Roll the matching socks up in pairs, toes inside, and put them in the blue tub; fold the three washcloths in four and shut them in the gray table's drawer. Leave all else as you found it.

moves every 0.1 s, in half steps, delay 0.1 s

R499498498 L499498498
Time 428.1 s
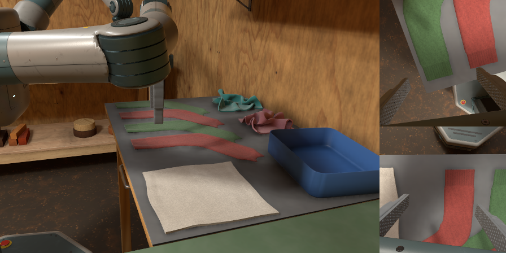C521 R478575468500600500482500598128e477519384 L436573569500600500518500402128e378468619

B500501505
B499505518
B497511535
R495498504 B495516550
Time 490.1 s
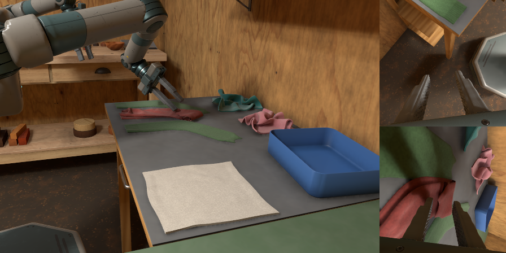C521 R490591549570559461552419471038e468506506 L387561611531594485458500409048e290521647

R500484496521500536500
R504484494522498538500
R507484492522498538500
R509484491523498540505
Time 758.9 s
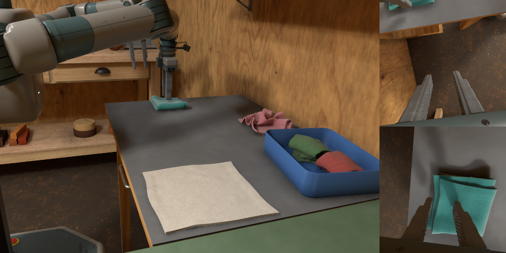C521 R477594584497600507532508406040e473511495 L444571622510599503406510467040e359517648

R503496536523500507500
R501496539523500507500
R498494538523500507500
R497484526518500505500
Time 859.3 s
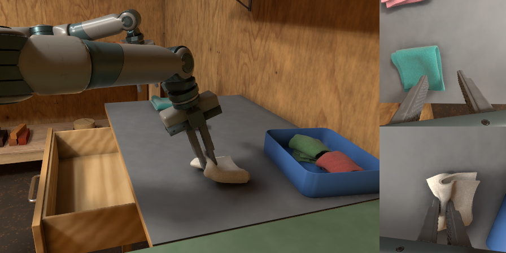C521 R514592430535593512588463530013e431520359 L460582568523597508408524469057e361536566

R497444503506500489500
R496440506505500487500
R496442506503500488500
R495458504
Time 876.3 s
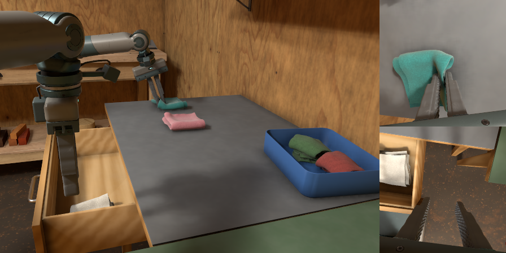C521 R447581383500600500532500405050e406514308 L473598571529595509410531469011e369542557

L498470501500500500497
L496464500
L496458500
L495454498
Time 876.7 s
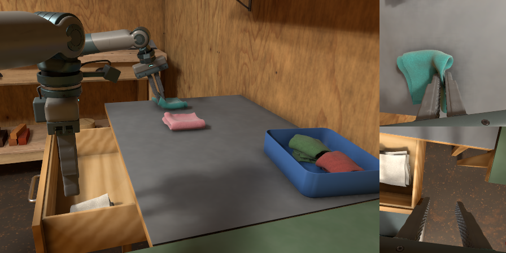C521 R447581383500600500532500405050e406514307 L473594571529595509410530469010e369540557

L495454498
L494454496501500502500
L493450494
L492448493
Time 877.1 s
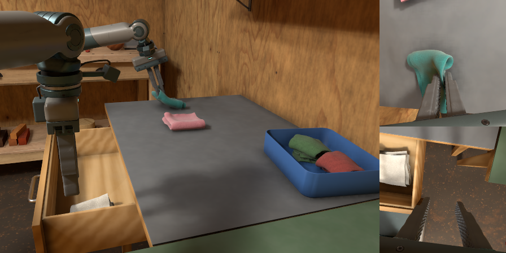C521 R447581383500600500532500405050e406514307 L473587571528595510410530469010e369536557

L490446492
L490446493498500501500
L493460494e507472492
hold
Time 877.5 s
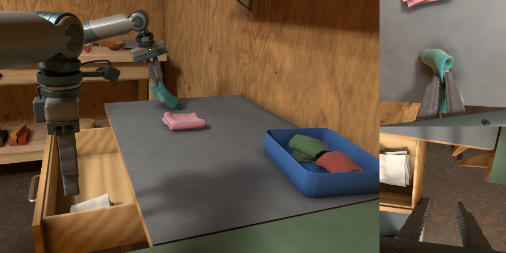C521 R447581383500600500532500405050e406514307 L472578570528596510409529469010e369531557

hold
hold
hold
hold
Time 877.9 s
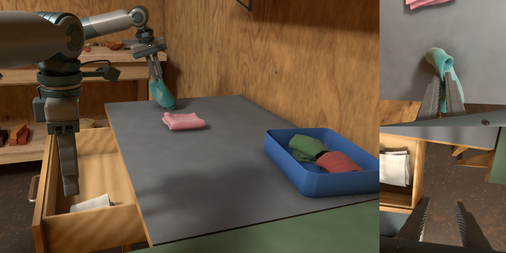C521 R447581383500600500532500405050e407513307 L472577569528596509409529469010e370530557

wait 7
L495496498500498500500
L481492487500488500500
L465488472499476503500
L452486463499468503500
L448484458497466503500
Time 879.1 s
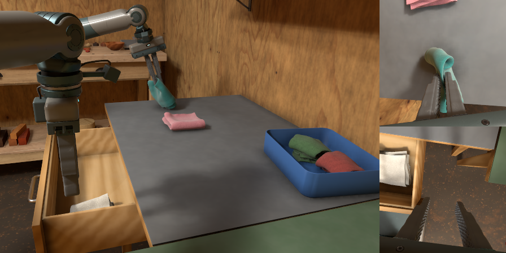C521 R447581383500600500532500405050e406513307 L469576567526596511412528462010e367531560

L447486456497464503500
L447486456497464503500
L447490456496464506500
L448492458496464506500e497502503
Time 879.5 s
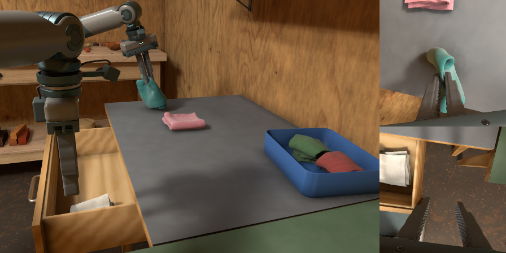C521 R447581383500600500532500405050e406513307 L461574560522596515421527445010e364533563

L449494457495464504500e499502503
L449496457497464503500e497502503
Re504502505 L451496457496464502500e495496504
L451498457496462502500e494486507
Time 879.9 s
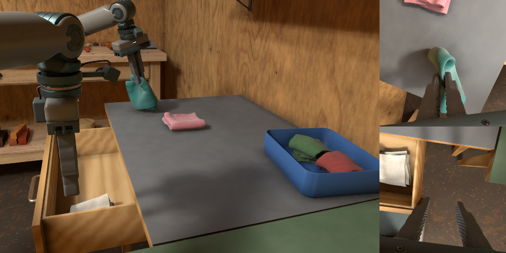C521 R447581383500600500532500405050e407514307 L453573553517597518433525430010e363533564

L452498458496462502500e496478506
Re504502505 L451498457495464503500e495472504
Re504502505 L454496457495464503500e495470504
L454498457496464502500e498468501
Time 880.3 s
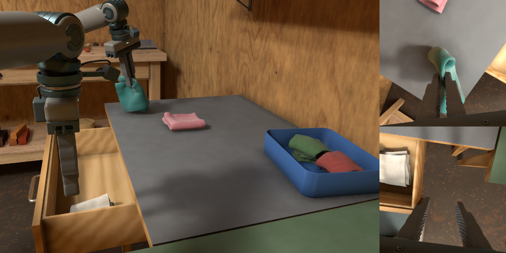C521 R447581383500600500532500405050e407514307 L445573546513597519449523417010e361529566

Re503496505 L454498457496464502500e496466502
L454498457496464502500e495468503
L452496458496464502500e497460499
L452498458496462502500e496462500
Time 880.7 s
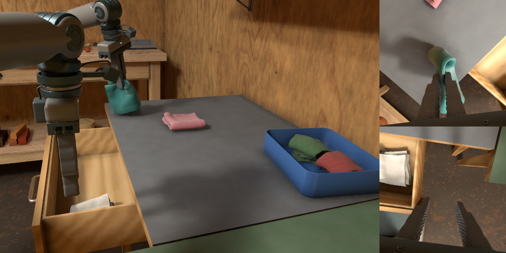C521 R447581383500600500532500405050e406514308 L438573539508598520466521408010e360523567

L452498458496462502500e498460496
L453498460495462503500e498460496
L451500461495464503500e496472500
L451498461496464502500e498472496
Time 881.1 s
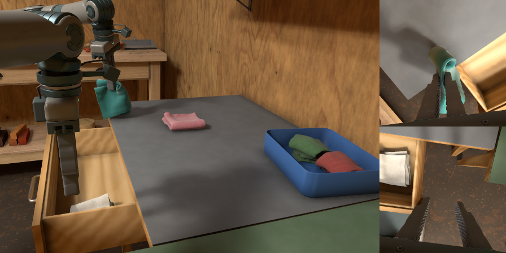C521 R447581383500600500532500405050e406513308 L431573532504598519486520403010e359516567

L449498462496464502500e497472497
L448500460496464502500e497474497
L443508458494464501500
L438520456494464501500
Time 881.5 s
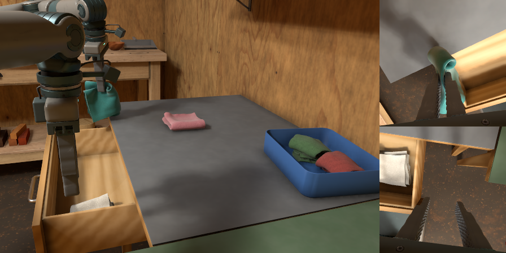C521 R447581383500600500532500405050e406514308 L423573525499598518506518402010e357512567

L437536459494464501500
L441548463496466500500
L457556474496472500500
L473558484496480500500
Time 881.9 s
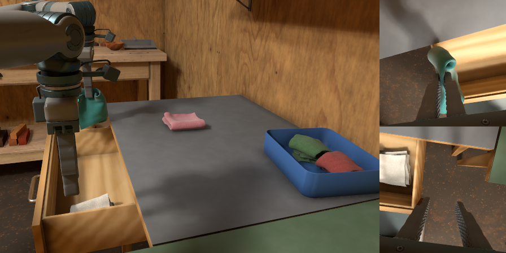C521 R447581383500600500532500405050e406514308 L413579519496599515525515404010e356516569

L486560493496488500500
L491560500
L494564501
L496566500497498499500
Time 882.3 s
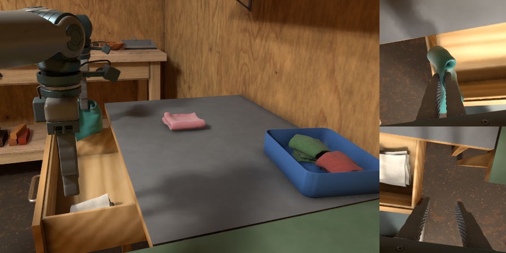C521 R447581383500600500532500405050e406514308 L411589517495599513532514406010e356522571

L496570502
L497574503e501540502
L495578504e499540503
L496576506499500498500e495540504
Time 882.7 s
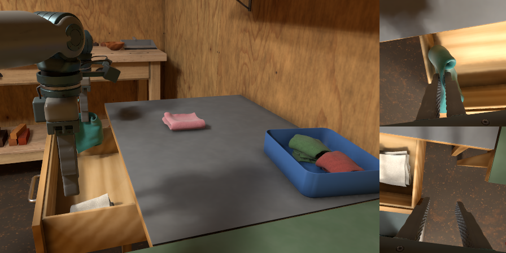C521 R447581383500600500532500405050e406513308 L411601518495599512532513406010e355529571

L495556504e495532504
hold
hold
hold
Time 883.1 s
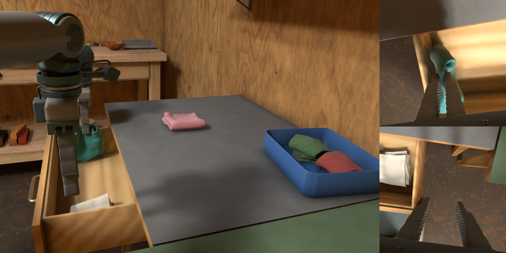C521 R447581383500600500532500405050e406514308 L410610518496599512532512406010e355532572

hold
hold
hold
hold
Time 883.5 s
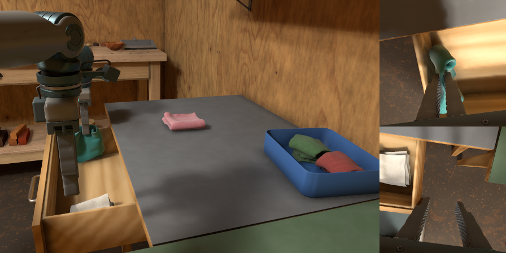C521 R447581383500600500532500405050e406514308 L410610518496599512532512406010e355532572

hold
L497500499
L499508494
L503518488
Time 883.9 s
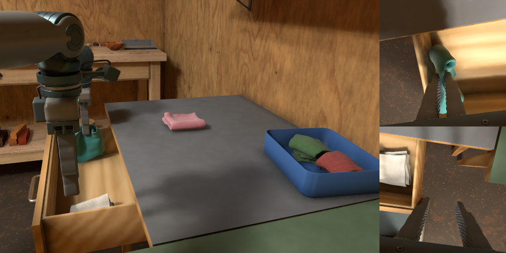C521 R447581383500600500532500405050e406514308 L410610518496599512532512406010e355533571

L506522480
L508522474
L509520467
L510518460502498499500
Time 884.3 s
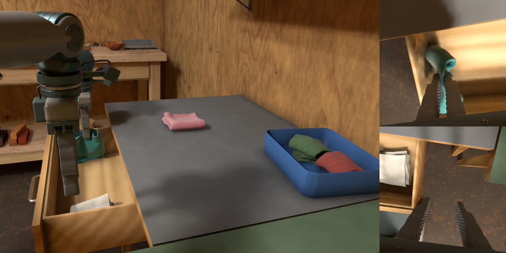C521 R447581383500600500532500405050e406514308 L412614515496599512532513406010e358535569

L513518457
L515516456503500501500
L513518457503500501500
L511518457504500500500
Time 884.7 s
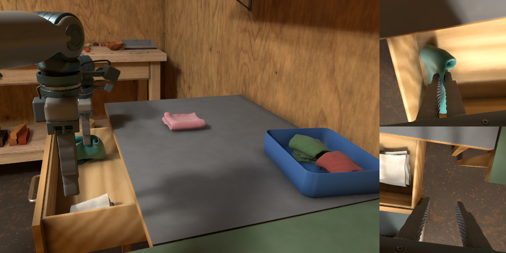C521 R447581383500600500532500405050e406514308 L414617508495599513532514406010e364537563

L512520459504500500500
L511518462504500500500
L507512472
L504506485
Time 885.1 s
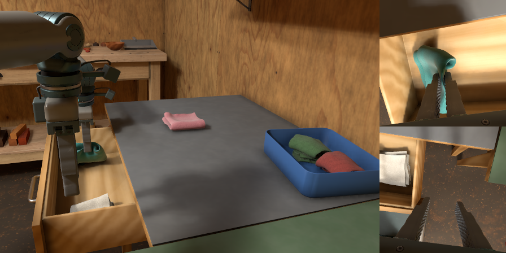C521 R447581383500600500532500405050e406514308 L416620501494599516532517407010e369539557

hold
hold
hold
hold
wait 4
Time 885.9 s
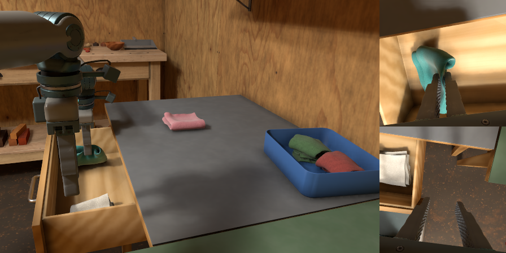C521 R447581383500600500532500405050e406514308 L417621500495599516532517407010e370540556

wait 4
L498498501501498502500
hold
hold
L501508493505500502500
L503518483510500502500e530504460
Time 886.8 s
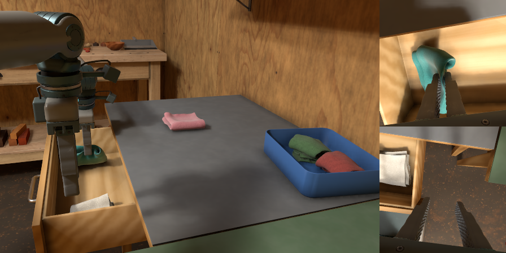C521 R447581383500600500532500405050e406514308 L417621500494598517532518407010e370540555

L506528475515500504500
L508530474517500503500
L508530474515500504500
L506528475512500503500
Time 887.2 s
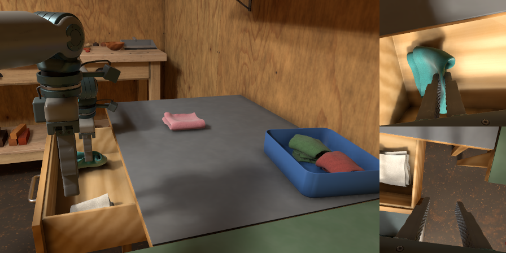C521 R447582383500600500532500405050e406513308 L418626495491596525531526409010e376541547

L505528478511500504500
L502528481510500502500
L503528488504500500500
L502526490
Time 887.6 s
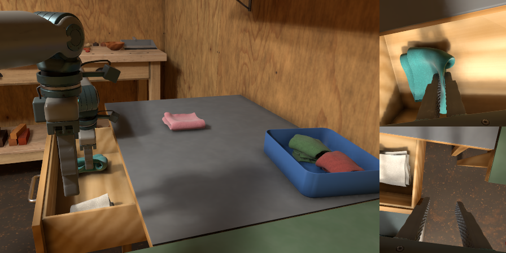C521 R447581383500600500532500405050e407513308 L419631492489595530530532410010e380544540

L500518496
hold
hold
hold
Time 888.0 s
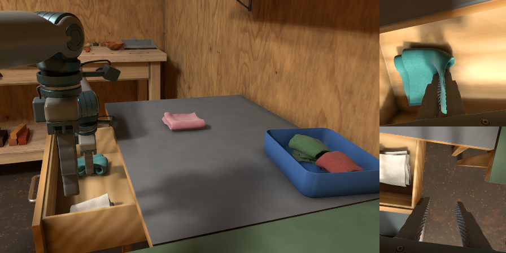C521 R447581383500600500532500405050e407513308 L420633491490595530531531410010e380546539

hold
L499498498495500498500
L501498497492500497508
L500498496489500496500
L500498496489500496509
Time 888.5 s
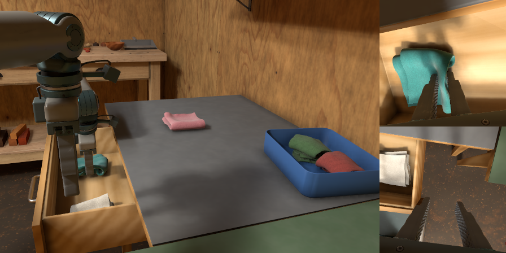C521 R447581383500600500532500405050e407513308 L420633491491596527531528409018e379546541

L501496493489500496500
L501494493489500496509
L501492493488500497500
L501492493485500496509
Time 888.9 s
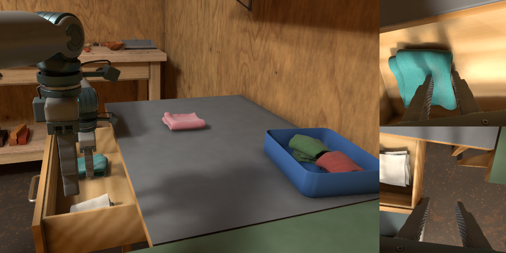C521 R447581383500600500532500405050e406513308 L420633489493598521531522408036e377547543

L502494490482500495500
L501492488481500493509
L502492486481500493500
L503490488481500493500
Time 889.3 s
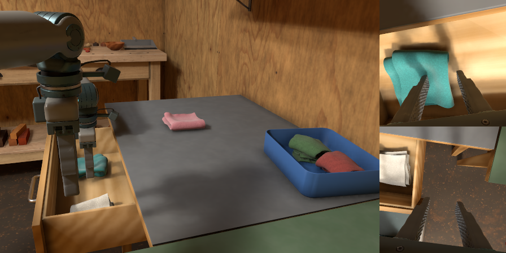C521 R447581383500600500532500405050e406513308 L421632488496599511532512406054e374548548

L502492490
L500494496492498497500
hold
hold
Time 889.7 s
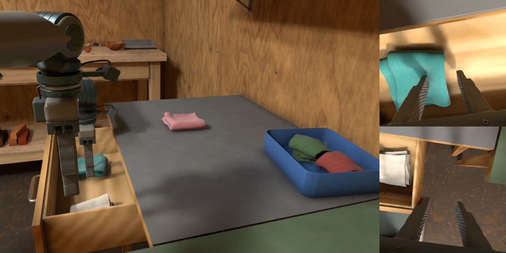C521 R447581383500600500532500405050e406513308 L421631486498600505532506406054e373548550

hold
R492506530497500499500 L498462501e502476504
R487514557495500498500 L499424503500502500500e503450507
R482522579492500497500 L499392503500506500500
R480522586492500497500 L499386503500512500500
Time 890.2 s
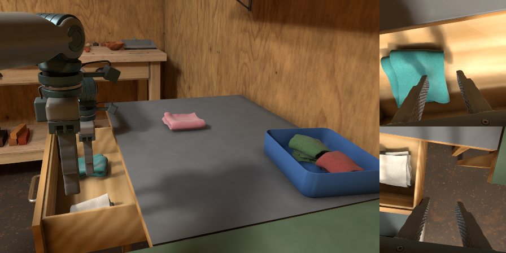C521 R446583388500600499532499405050e411513313 L421624486498600505532505405054e373542551

R481522584492500497500 L501384502500516500500
R482522581492500497503 L503382503500520500503
R483522576 L506382504500520500500
R483518572495500498500 L506388504500520500500e504434494
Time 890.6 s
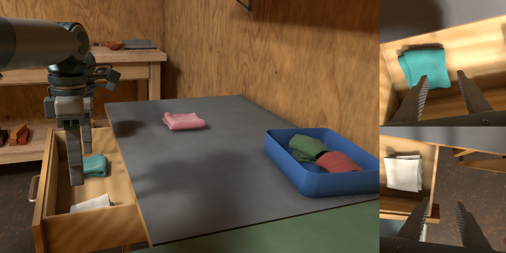C521 R444587401502600494532493406053e418512326 L422605487499600505524505403057e373531552

R488512550 L505420502500516500500
R491506528 L503454501
hold
hold
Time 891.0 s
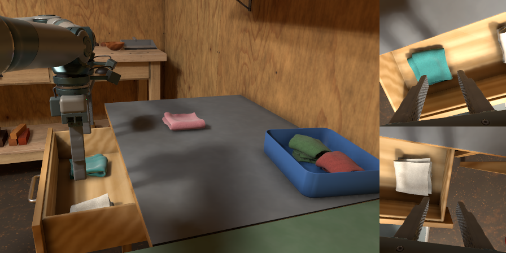C521 R442589409502600492532491406053e422512332 L423593487499600505515505401057e373525552

hold
hold
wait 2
R494502520499500498500 L507490506502512499500
R490508540497500497500 L518480511504526500500
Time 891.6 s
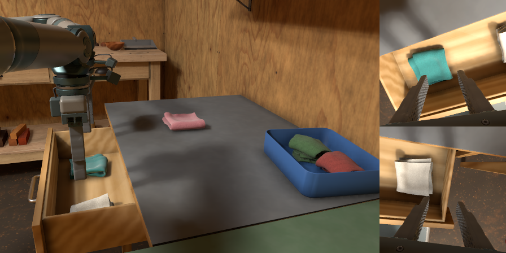C521 R442589409502600492532492406053e422512332 L423593487499600505515505401057e373525552

R487512557 L527472516504538500500
R486514560495500498500e525496568 L532472521506542499500
R485516558495500498500 L536474521506544499500
R485518553 L539474522505544497500
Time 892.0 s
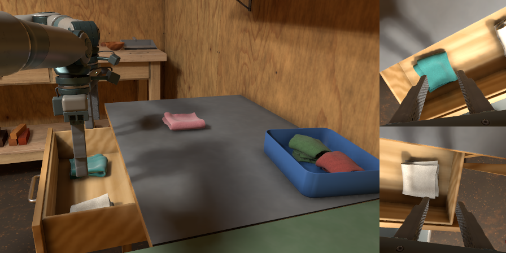C521 R440592418503599490532489406053e426511343 L428589489500600508495508400057e374522550

R486518551495500498500 L541476523505544497500
R488520545495500498504 L544480524505544497500
R491520542 L545486525508544498500
R491520537497500497500 L548490526508542498500
